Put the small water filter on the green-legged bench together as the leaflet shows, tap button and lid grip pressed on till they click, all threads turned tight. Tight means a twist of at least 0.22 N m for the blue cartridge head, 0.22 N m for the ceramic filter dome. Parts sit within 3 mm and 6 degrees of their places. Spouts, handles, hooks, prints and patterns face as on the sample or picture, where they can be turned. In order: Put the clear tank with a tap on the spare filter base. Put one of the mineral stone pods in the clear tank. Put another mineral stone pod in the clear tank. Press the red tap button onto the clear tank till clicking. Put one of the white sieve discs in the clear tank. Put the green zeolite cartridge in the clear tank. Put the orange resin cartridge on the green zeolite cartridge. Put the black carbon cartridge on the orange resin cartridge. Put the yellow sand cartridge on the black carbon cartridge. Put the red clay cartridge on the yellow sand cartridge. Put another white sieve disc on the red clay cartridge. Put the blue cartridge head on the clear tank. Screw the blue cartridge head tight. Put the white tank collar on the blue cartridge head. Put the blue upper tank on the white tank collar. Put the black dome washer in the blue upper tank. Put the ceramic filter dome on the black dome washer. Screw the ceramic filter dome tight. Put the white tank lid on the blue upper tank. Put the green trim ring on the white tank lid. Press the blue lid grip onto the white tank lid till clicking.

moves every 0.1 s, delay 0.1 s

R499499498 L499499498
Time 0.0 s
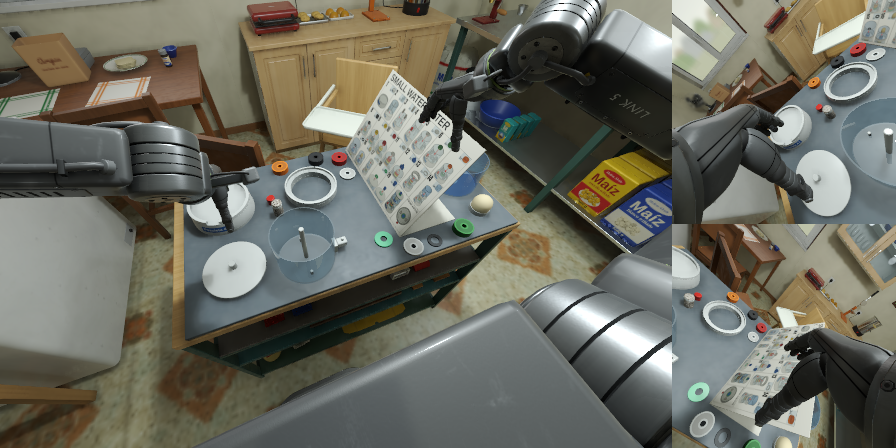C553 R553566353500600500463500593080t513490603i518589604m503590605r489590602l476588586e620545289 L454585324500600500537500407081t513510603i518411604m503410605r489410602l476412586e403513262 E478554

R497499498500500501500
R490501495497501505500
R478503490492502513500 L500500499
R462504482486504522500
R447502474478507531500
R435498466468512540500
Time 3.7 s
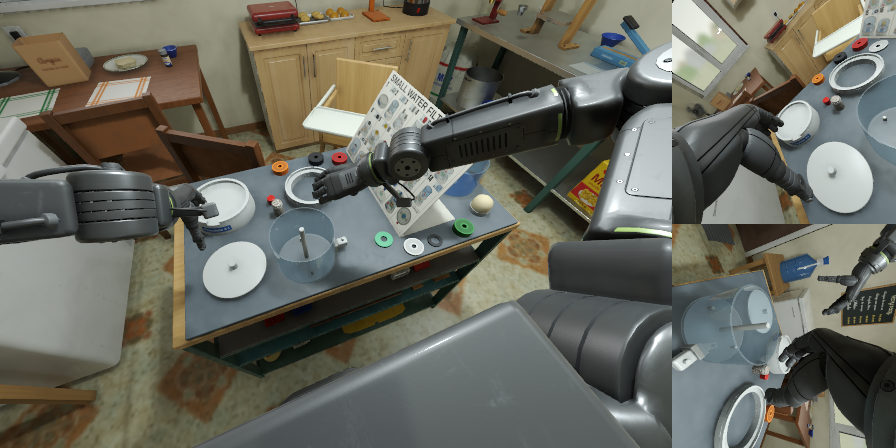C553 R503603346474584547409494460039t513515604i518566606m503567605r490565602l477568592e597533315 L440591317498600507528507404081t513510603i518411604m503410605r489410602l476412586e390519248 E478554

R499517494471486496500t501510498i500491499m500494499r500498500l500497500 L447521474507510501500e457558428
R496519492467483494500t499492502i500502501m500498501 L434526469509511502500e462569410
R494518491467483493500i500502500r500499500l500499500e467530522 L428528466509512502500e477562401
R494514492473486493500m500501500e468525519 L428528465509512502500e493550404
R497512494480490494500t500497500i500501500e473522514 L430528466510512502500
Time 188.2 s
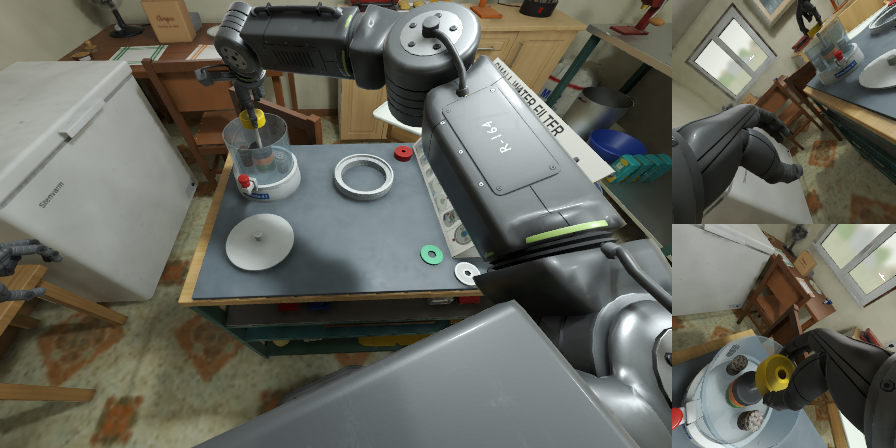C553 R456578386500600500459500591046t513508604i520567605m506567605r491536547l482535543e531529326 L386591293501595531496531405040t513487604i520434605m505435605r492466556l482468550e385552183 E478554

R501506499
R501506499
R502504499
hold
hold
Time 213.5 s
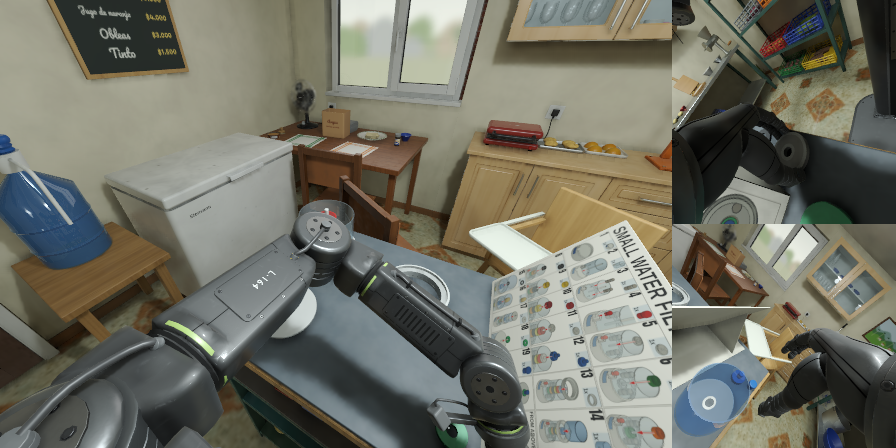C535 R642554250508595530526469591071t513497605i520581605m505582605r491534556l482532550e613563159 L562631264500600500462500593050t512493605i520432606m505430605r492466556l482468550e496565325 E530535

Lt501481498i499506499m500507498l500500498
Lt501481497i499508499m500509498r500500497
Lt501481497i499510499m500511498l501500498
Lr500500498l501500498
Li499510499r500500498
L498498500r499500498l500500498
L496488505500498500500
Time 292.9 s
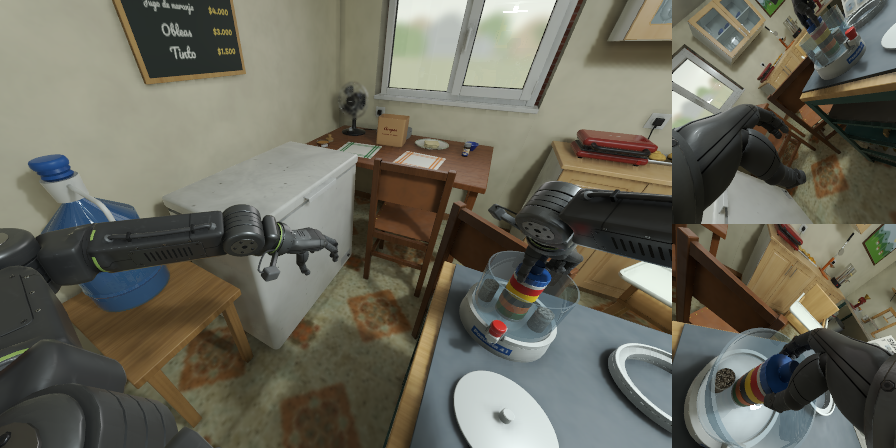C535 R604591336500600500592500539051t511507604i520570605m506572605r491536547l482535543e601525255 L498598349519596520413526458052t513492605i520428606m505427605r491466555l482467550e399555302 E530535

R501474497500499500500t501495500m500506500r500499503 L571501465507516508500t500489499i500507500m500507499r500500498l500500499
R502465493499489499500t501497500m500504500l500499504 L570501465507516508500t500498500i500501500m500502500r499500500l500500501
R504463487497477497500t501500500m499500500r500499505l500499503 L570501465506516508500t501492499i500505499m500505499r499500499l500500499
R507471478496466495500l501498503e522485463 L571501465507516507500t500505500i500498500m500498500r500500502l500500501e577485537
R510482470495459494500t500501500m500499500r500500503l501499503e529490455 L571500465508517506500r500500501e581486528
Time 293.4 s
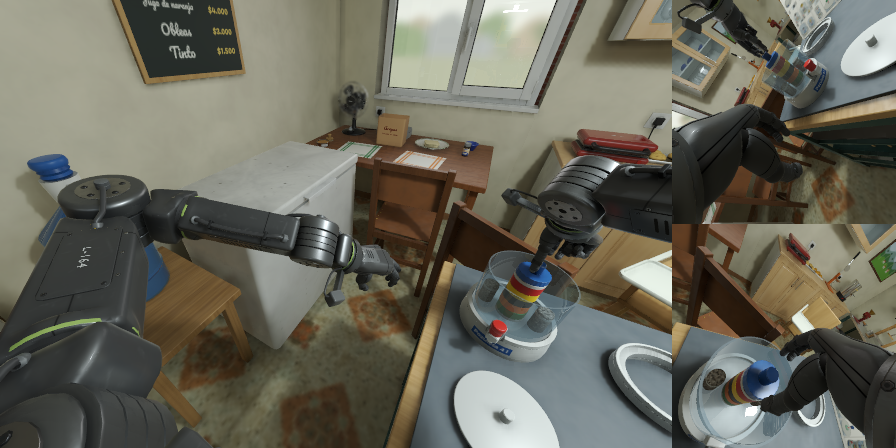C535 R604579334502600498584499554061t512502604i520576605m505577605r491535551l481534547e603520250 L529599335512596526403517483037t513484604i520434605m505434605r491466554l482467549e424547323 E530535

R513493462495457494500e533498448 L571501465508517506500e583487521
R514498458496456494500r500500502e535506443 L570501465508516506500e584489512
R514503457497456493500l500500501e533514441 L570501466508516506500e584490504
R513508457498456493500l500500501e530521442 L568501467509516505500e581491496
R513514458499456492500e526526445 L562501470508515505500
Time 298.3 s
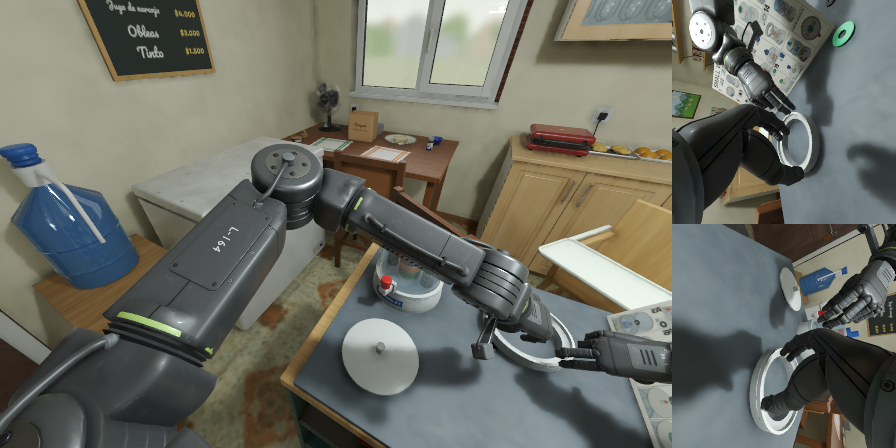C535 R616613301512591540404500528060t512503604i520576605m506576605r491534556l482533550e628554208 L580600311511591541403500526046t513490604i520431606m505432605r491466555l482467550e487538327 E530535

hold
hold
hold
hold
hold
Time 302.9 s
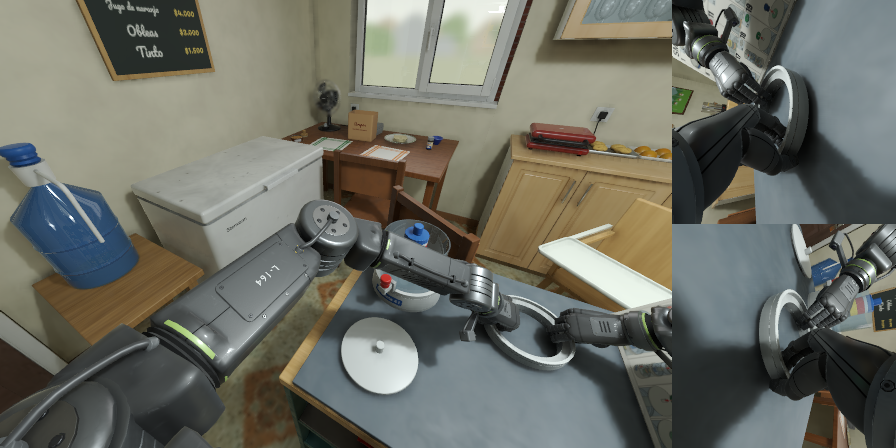C535 R629629323511590541403500526013t513526604i520552605m506552605r492534555l482533549e620566236 L593629333511591541403500526014t513474605i520448605m505447605r491466555l482467550e498559323 E530535

Ri498491497m499493497r500500498l501500498 Lt501486495r500500497
Ri498491497r500500498 Ll501500498
Rr500500498l501500498 Lm499506498r500500498l501500498
Rr500500498l500500498 L498499499t501487496i498509497r500500498
Lr500500498l500500498
Rm500494498r500500498l500500498
Lr500500498l500500498
hold
Rr500501498l500501499
Lr500499498l500499499
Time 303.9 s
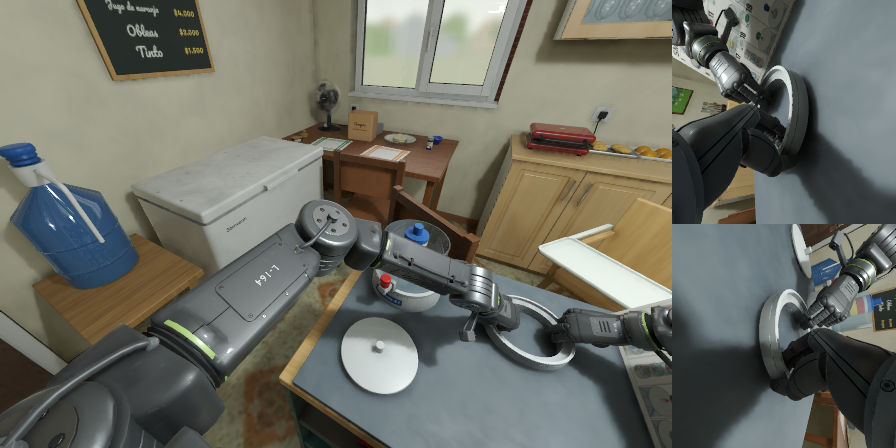C535 R629629323511590541403500526012t512526604i520551605m505552605r492534549l482533544e620567236 L593629333511591541403500526013t513473604i520448605m505448605r492467549l482467544e498559323 E530535

R498492499e499493502 L497492500
R496480500 L496480501
R491468503500501500500 L491468504499501500500
R484460508 L483461509
R478456512500502500500 L478456513500501499500
R475455514 L474456516500502500500e473473510
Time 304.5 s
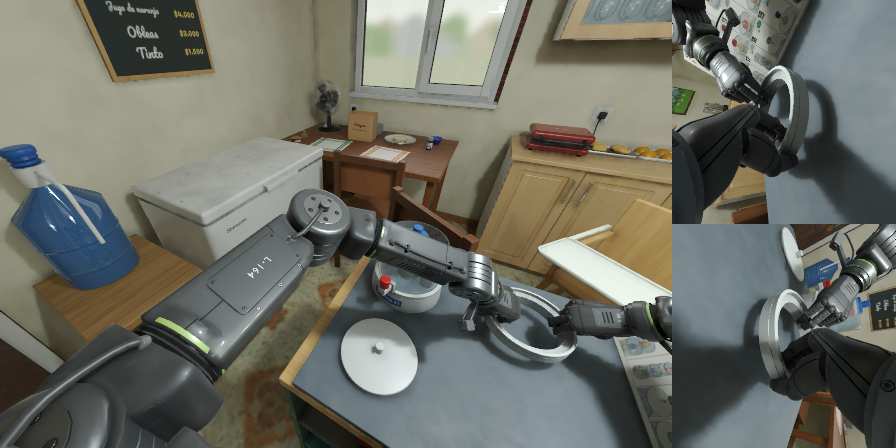C535 R627621324512590541404500527012t512526604i520551605m505552605r492534548l482534544e621562235 L591621334511591540404500527013t513473604i520448605m505448605r492466548l482466544e494553326 E530535

R474455514500502500500 L474455516500502500500e472473508
R474455514 L474456516e472477507
R475455514500502500500 L475456516500501500500e472479505
R474455514e493476511 L474456517500502500500
R473456514500502500500e492476512 L473456517
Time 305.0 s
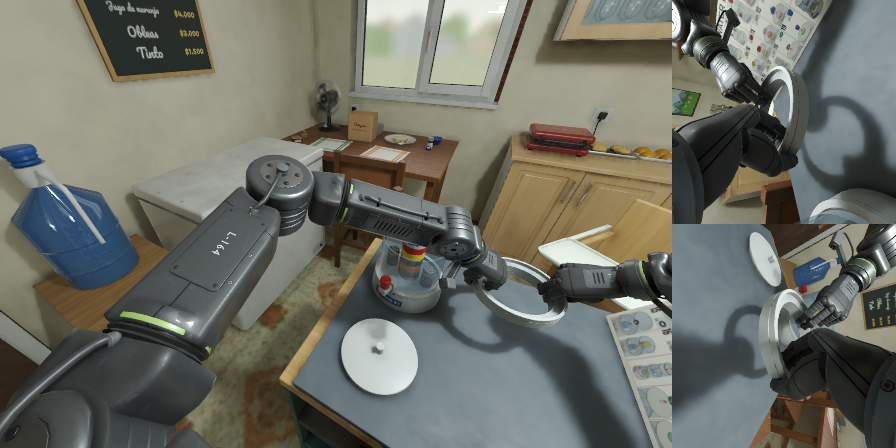C535 R616602331513591541404500529012t512527604i520552605m505552605r492534548l482534544e621552236 L581602342513591540404501529013t513473604i520448605m505448605r492466548l482466544e481542329 E530535

R472456515e489475514 L472457518500502500500
R471458516500502500500 L471459519
R470460517 L470461520500502501500
R468462518500502500500 L468463521500502501500
R466464519500502500500 L466465522500502500500
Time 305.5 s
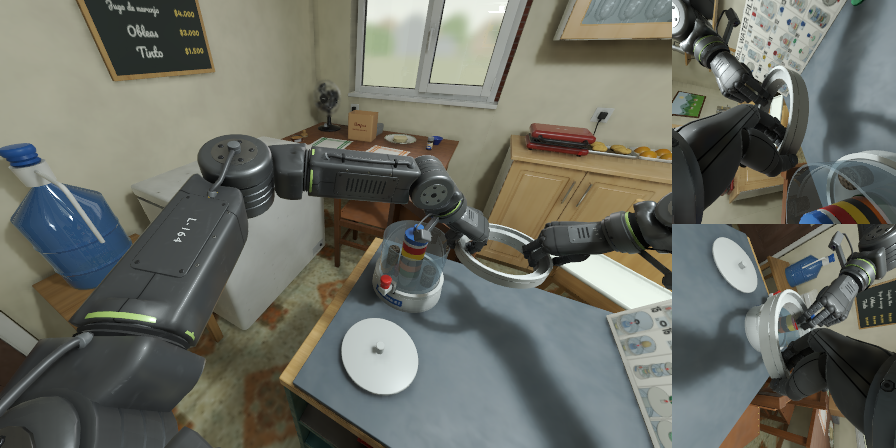C535 R605583338514591540405500532012t512527604i520552606m505552605r492534548l482534544e617541242 L569583350514591540405501532013t513473604i520448605m505448605r492466548l482466544e468536330 E530535

R464468521501502500500 L464469524
R461472523501502500500e476484525 L461473526500501500500e474498500
R459479524e474486527 L459480527e474500499
R457486525500502500500e471490529 L458486528500502501500e474504499
R457496525e471497529 L458497528e475510500
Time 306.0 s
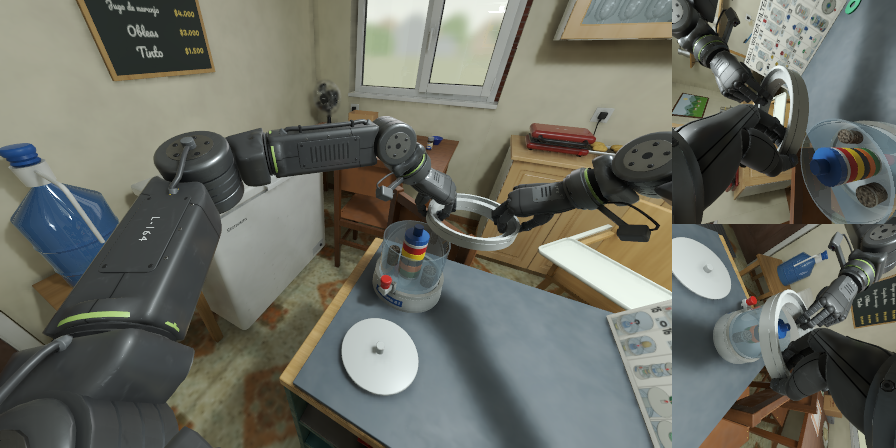C535 R589570348515591540406500534012t512527604i520552606m505552605r492534548l482534544e608533251 L554570361515591539406501534013t513473604i520448606m505448605r492466548l482466544e455535330 E530535

R459508525501502500500e473503527 L459509527500502500500e477514500
R465522520501502500500 L465522523500502500500
R474534514501503500500 L475534517
R484539508 L485539510500502501500
R493537502 L493536504
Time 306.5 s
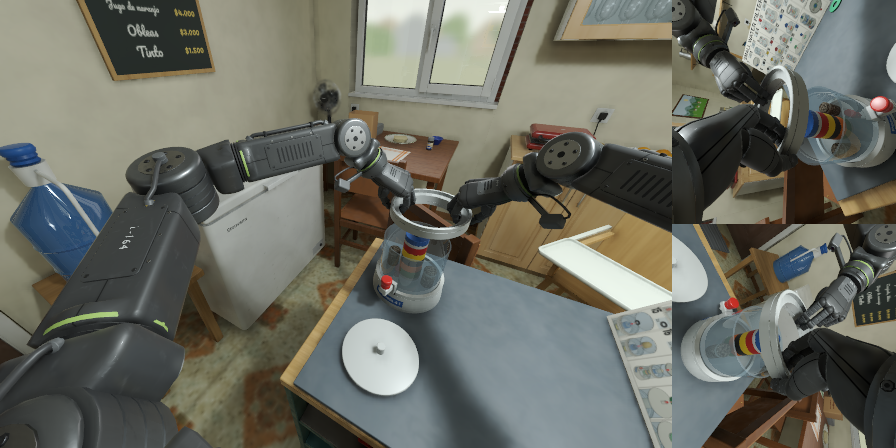C535 R573575358516591539407500537012t512527604i520552606m505552605r492534548l482534544e599534261 L538575372517591538407501537013t513473604i520448606m505448605r492466548l482466544e446541330 E530535

R498527499500501500500 L498526500
R500515498 L500514498
L500504498501500500500
hold
hold
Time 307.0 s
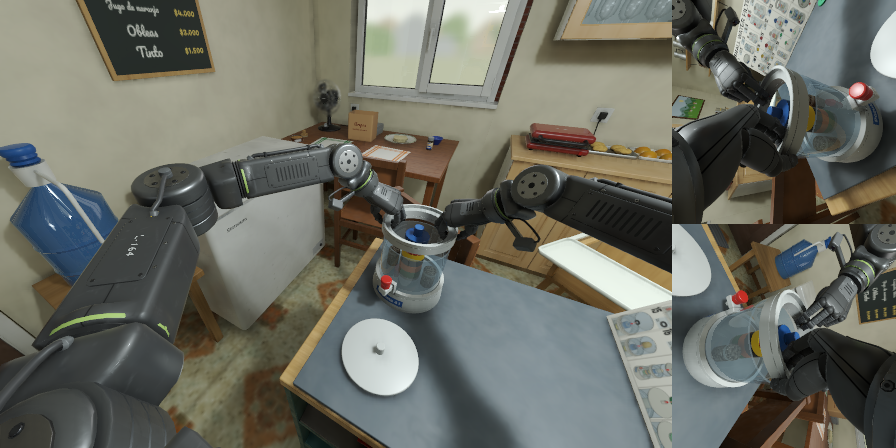C535 R570586359517591539408500538012t512527604i520552606m505552605r492534548l482534544e599539262 L536586373517591538408501538013t513473604i520448606m505448605r492466548l482466544e444546331 E530535

R501499498
R501500497 L501500497t501488496m500507497r500499499l500499499
R501503494500500501500 L501502494499500501500
R501504493 L500503493499500502500
R501503494499500501500
Rt501513496m500493497r500501499l500501499 L500500497r499499500
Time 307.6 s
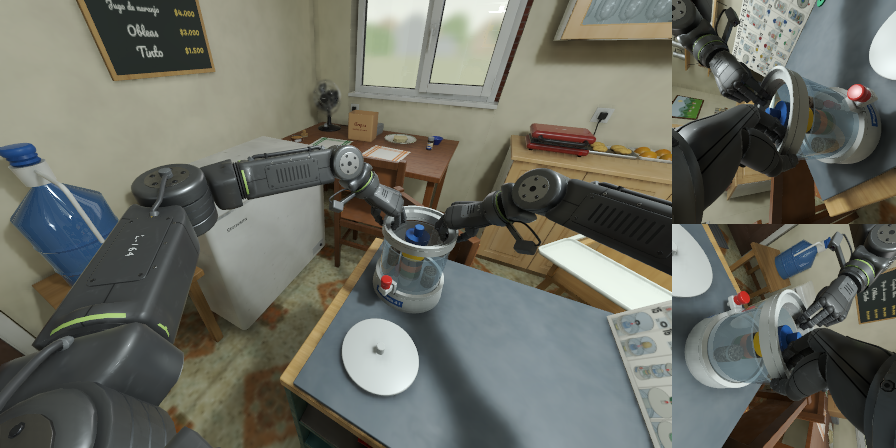C535 R571587358516591539408500539012t512527604i520552606m505552605r492534548l482534544e600539261 L536587372516591538408500538013t513473604i520448605m505448605r492465547l482465543e444546331 E530535

hold
hold
hold
R500501498 L500501498
R500504498 L500503498
R500506498e498502502 L499505499
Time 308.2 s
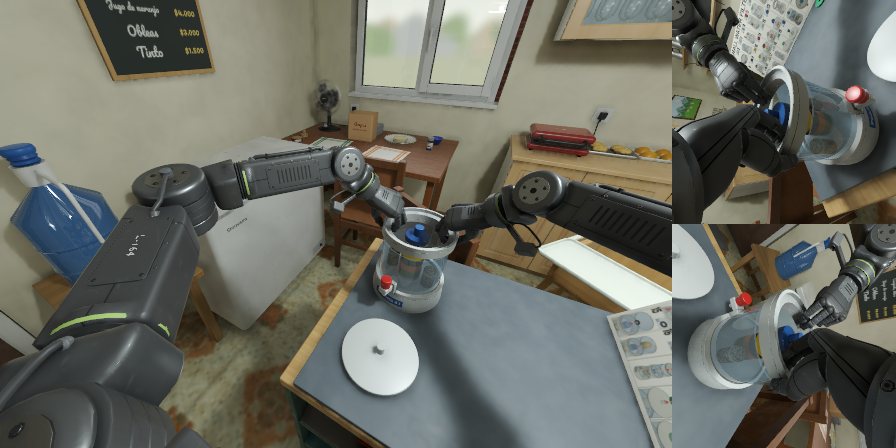C535 R571587358515591538408499539012t512527604i520552606m506552605r492535547l482535543e600540261 L536587372515591538408499538013t513473604i520448605m505448605r491464547l482465543e444546331 E530535

R500506498 L499506499
R500505498 L499506499
R500504498 L499505498
hold
L500500499
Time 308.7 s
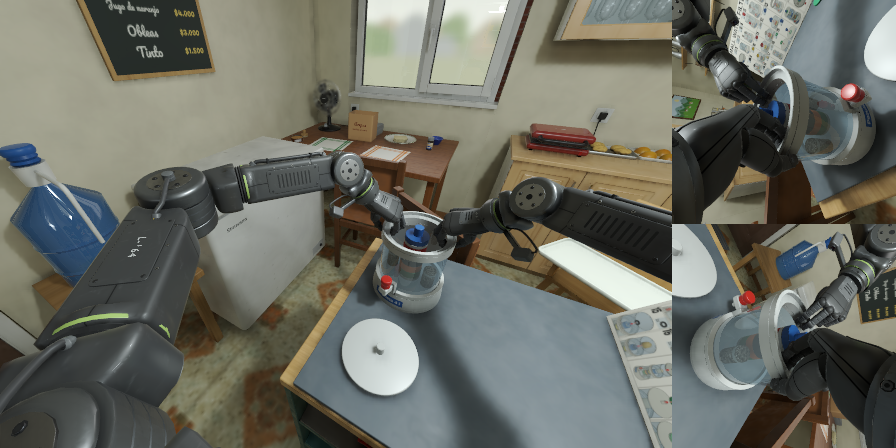C535 R570590358515591538408499538012t512527604i520552606m506552605r492535547l482535543e600540262 L536590372515591538408500538013t513473604i520448605m505448605r491464547l482465543e444548331 E530535

hold
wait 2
E491499
E468498
E435496
E403494
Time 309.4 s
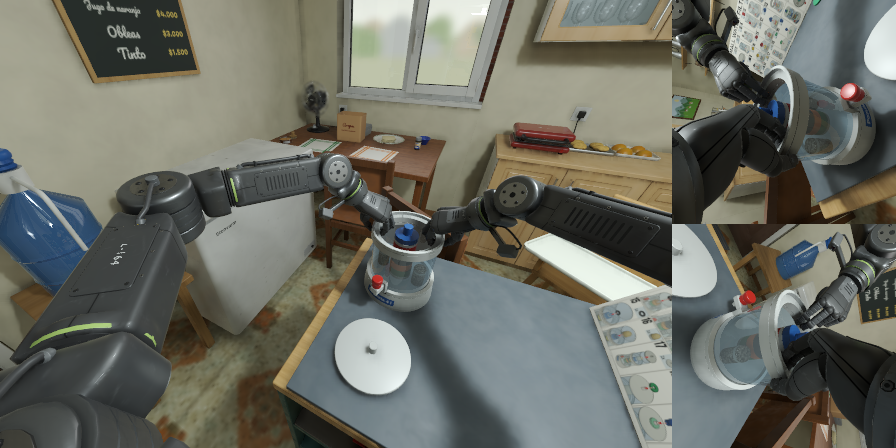C535 R561590362513591539405500532012t512527604i520552606m506552605r492535547l482535543e597541269 L525591374512591539405500532013t513473604i520448605m505448605r491464547l482465543e436548326 E526535

E378493
R501499499 E366492
E368492
E384493
E413495
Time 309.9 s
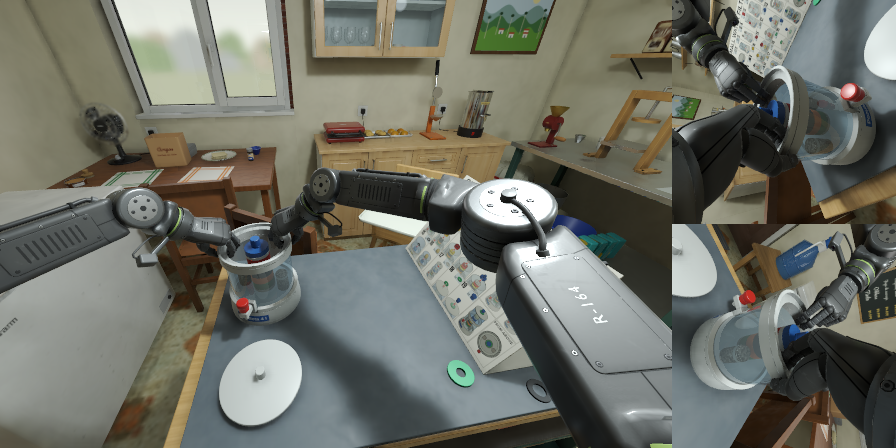C533 R466591368486591539406500467012t512527604i520552606m506552605r492535547l482535543e552542316 L430592356486591538406499467013t513473604i520448605m505448605r491464547l482465543e389549263 E488533

R502499499 E449497
hold
hold
hold
hold
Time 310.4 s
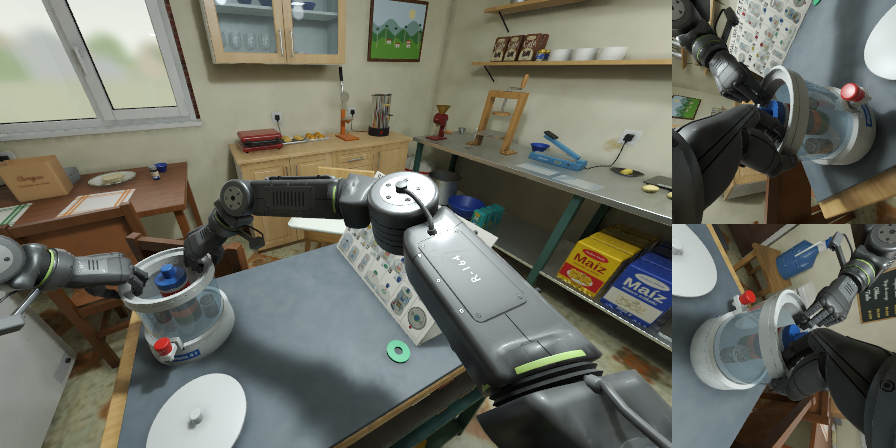C532 R433592355477591534416500445012t512527604i520552606m506552605r492535547l482535543e529542325 L402592334477591534416500445013t513473604i520448605m505448605r491464547l482465543e384549235 E474532

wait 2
Rt501509498i499493498m499495498r500501500 Lt500491498i499506499m500505498
R502500499t500503499i500498499m500498499r500501500 Lt500497499i500502499m500501499
Rt500499500i500501500m500501500r500499500 L501500499t500501500i500499500m500499500
Rt500499500i500501500m500501500r500499500 Lt500501500i500499500m500499500
Rt500498500i500502500m500502500 Lt500502500i500498500m500498500
Rt500498500i500502500m500502500 Lt500503500i500498500m500498500
Rt500494500i500507500m500506500r500500501l500500501 Lt500506500i500493499m500494500r500500501l500500501
Rt500489500i500511500m500511500r500498502l500499503 Lt500511500i500489499m500489500r500501503l500501503
Rr500499505l501498503 Li500490500m500491500
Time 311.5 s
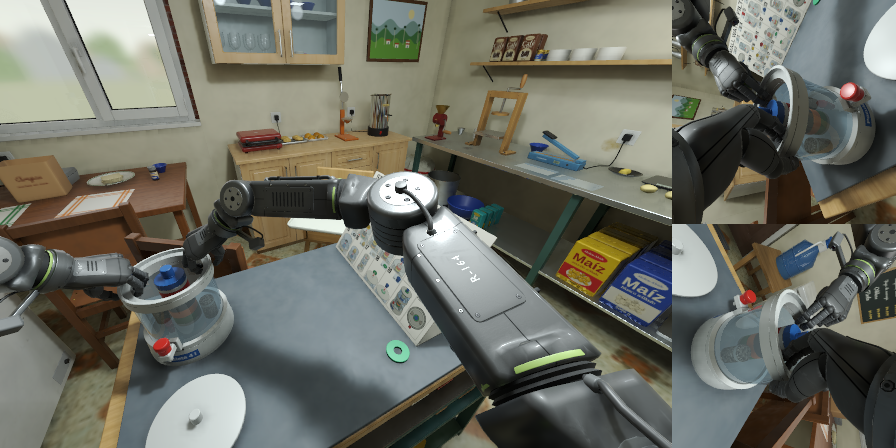C532 R433592355477591534416500445021t512523604i520556606m505556605r492535547l482535543e529542325 L402592334477591534416499445021t512478604i520444606m505444605r491464547l482465543e384549235 E474532

Rl500499504 Lr500501505l501502504
Li500498500l500500503
Rr500500502l500500503 Lr500500503
Lr500500502l500500501
Rr500500502 Lr500500502l501500501
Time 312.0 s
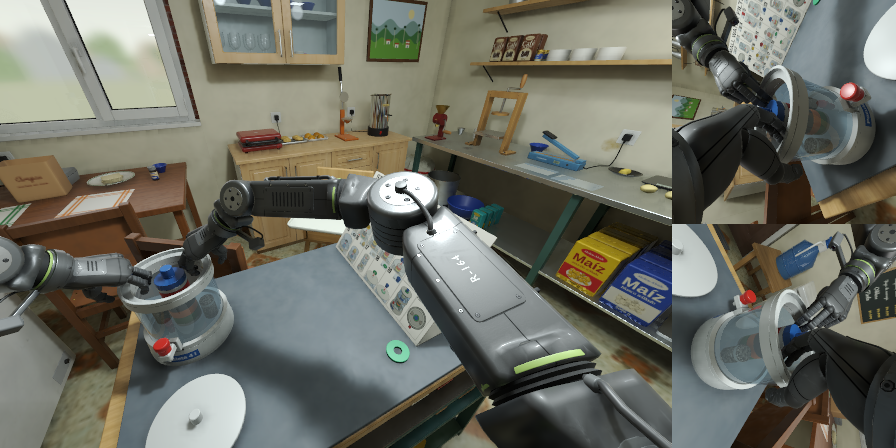C532 R433592355477591534416500445040t512513604i520566606m505566605r492534553l482533548e529542325 L402592334477591534416499445040t512487604i520434605m505435605r491466553l481466548e384549235 E474532

R501495499l500500501 L502495499
R501483499r500500502 L502483499l501500501e502491503
R503469499500502501500 L501469497500498499500r500501501e502484501
R511455499497509503500 L498456491500491495500
R523451499494517506500 L495454481499482490500l500501501
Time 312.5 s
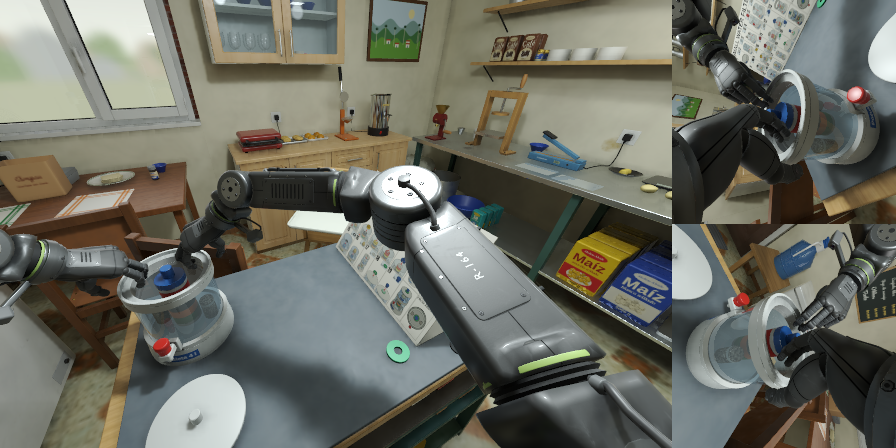C532 R434585355477591534415499447040t512513604i520566606m505566605r492533555l482533550e530540324 L402586334478592533417500444040t512487604i520434605m505435605r491466555l482467549e384547234 E474532

R544467500491527510500e555464498 L488474464500474486500
R563490501490532513500e571463494 L482500447500469483500
R577508500489533514500 L477521435501468482500
R577515498490530513500 L478528434501471483500
R559514497492522510500e543473480 L483524449501479487500
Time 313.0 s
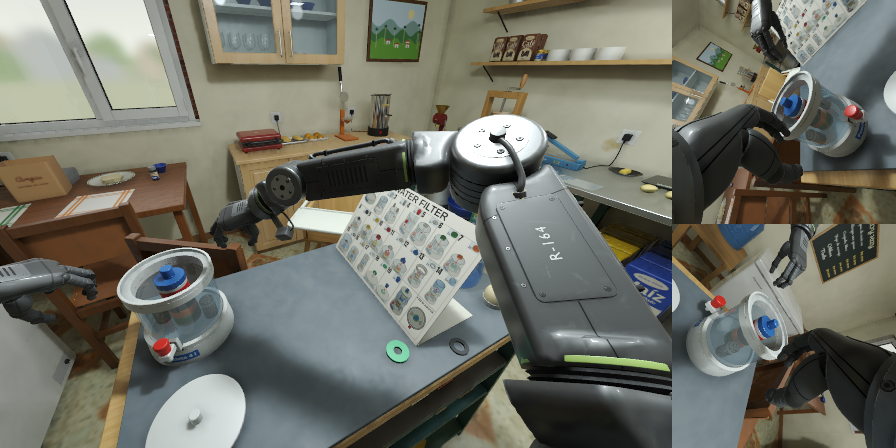C532 R456577356476591533403479487040t512513604i520566606m505566605r492533555l482533550e553524322 L394582314486595526448516416040t512487604i520434605m505435605r491467556l482468550e379545214 E474532

R539510497494514506500e522481485 L489516467501486492500
R525507499496509503500e509485488 L493511479501491495500
R521506500497507502500e510492492 L494509484501492496500
R521505499497507502500e518504498 L495508483501493496500
R520504498498507503500e529521505 L496507482501493497500
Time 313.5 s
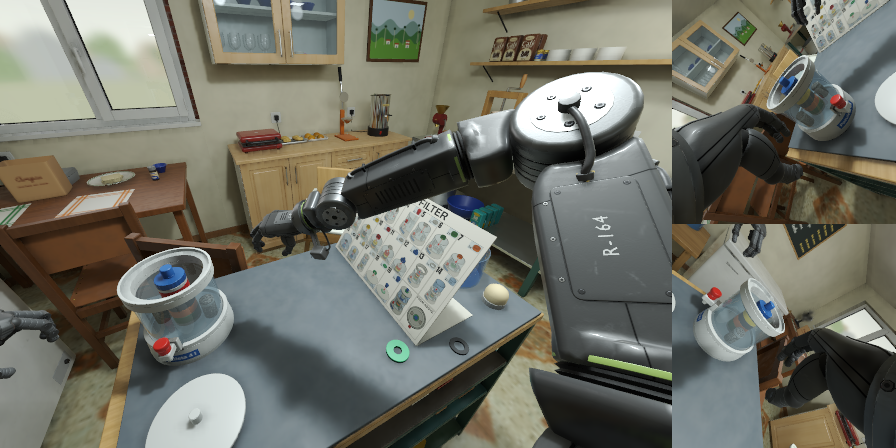C532 R472581355474592531405470508040t512513604i520566606m505566605r492533555l482533550e566514315 L389588301493596526469523408040t512487604i520434605m505435605r491467556l482468550e379551195 E474532

R520504499498508503500e534532508 L496507482501493497500
R521505500498508503500e533534506 L496507483501493497500
R533509500498512505500e549550501 L491512475502489494500
R554514499498520509500e568570489 L486519461503484491500
R573517500498527513500e578575472 L486520455504482491500
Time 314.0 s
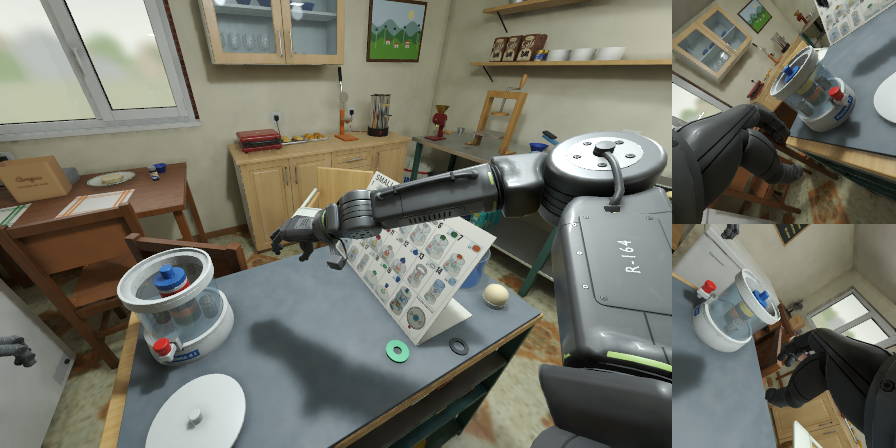C532 R482584355473591531409466523040t512513604i520566606m505566605r492533555l482533550e581527316 L386593292495596528483527405040t512487604i520434605m505435605r491467556l482468550e381555185 E474532

R584517500499530516500e574567455 L489516460504485492500
R585518500500531516500 L493510474502490495500
R584520500500531515500 L496506488
R582515501500530514500
R580504503499527512500
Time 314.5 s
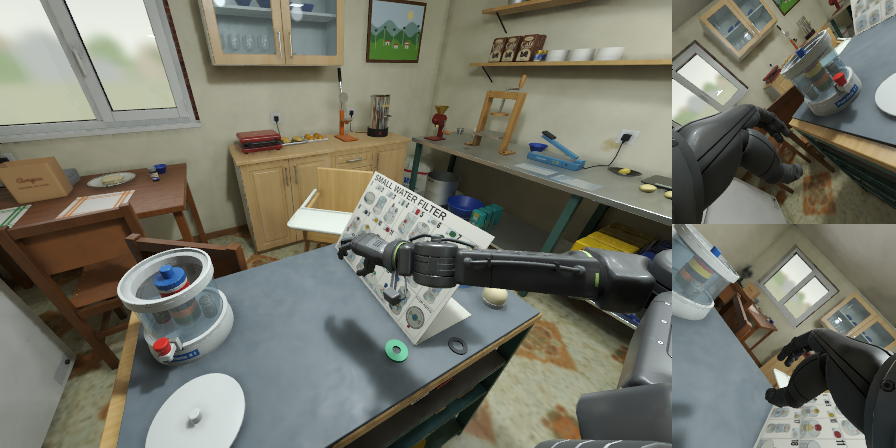C532 R517592356470585543438448559040t512513604i520566606m505566605r492533555l482533550e612555298 L382599280499595531502531405040t512487604i520434605m505435605r491467556l482468550e387560171 E474532

R574484506498521508500e526520438
R566463511496514503500
R558446515495508499500
R553438517495504497500
R553437517495503497500e503494491
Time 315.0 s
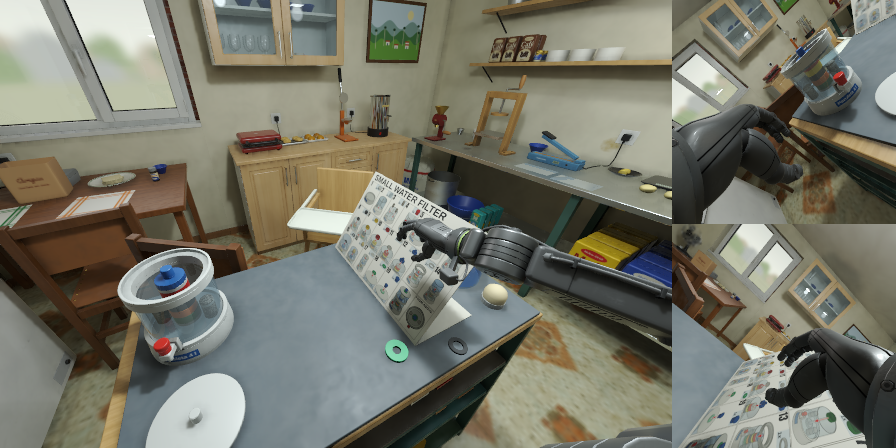C532 R548580360475585547460447575040t512513604i520566606m505566605r492533555l482533550e623562273 L381599280499595531502531405040t512487604i520434605m505435605r491467556l482468550e387560171 E474532

R556438517495503497500e501497499 L500500499
R560444518495503498500e498498507
R564451519495503498500
R569463521495503498500
R574475523495503497500
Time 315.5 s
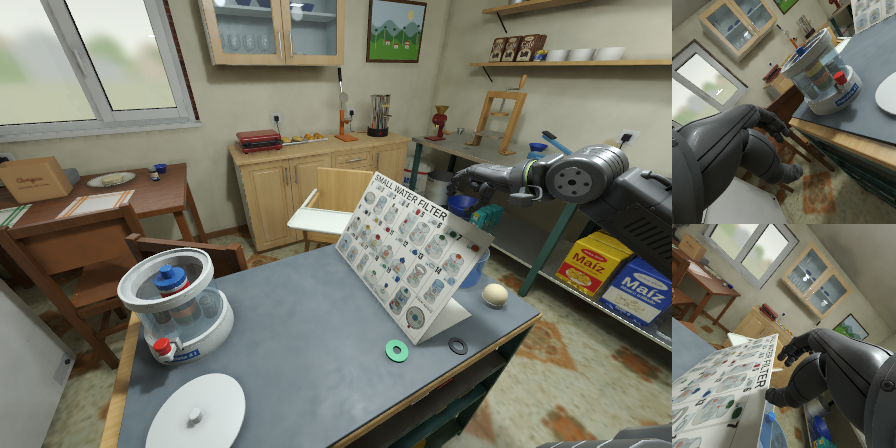C532 R574556369481589540462455581040t512513604i520566606m505566605r492533555l482533550e624560273 L381599280499595531502531405040t512487604i520434605m505435605r491467556l482468550e387560171 E474532

R572497523494504497500
R565523521493505497500
R547550516493505497500
R527569510494505496500e502507491
R511580504495505496500
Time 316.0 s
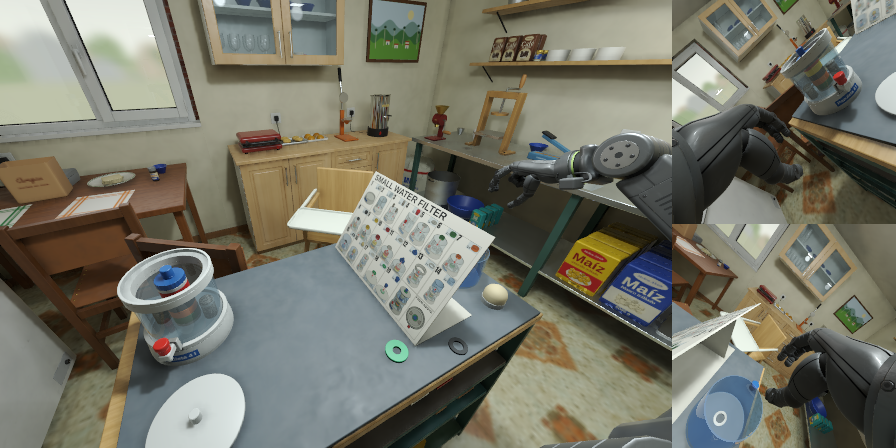C532 R601563377485594532465465587040t512513604i520566606m505566605r492533555l482533550e623558276 L381599280499595531502531405040t512487604i520434605m505435605r491467556l482468550e387560170 E474532

R503583501495504497500
R500580499495504498500
R499573499495503498500
R500559499496502498500
R500543499497502499500
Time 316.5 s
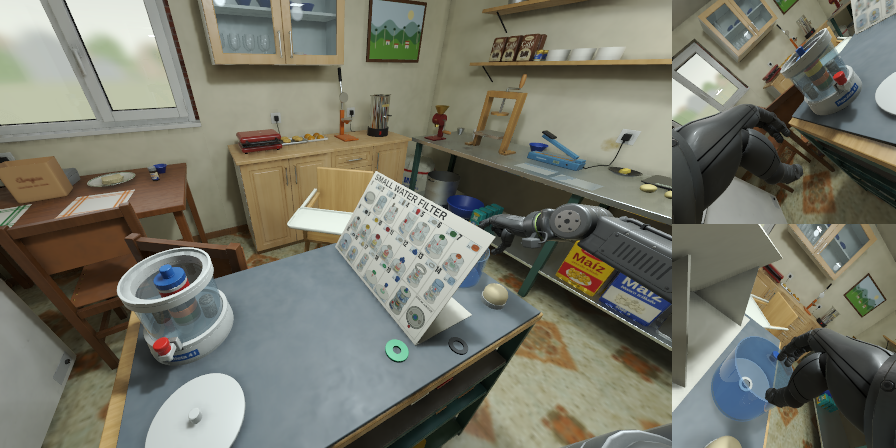C532 R603597378491596525468473591040t512513604i520566606m505566605r492533555l482533550e624559273 L381599280499595531502531405040t512487604i520434605m505435605r491467556l482468550e387560171 E474532

R500526498
R500512498
hold
hold
hold
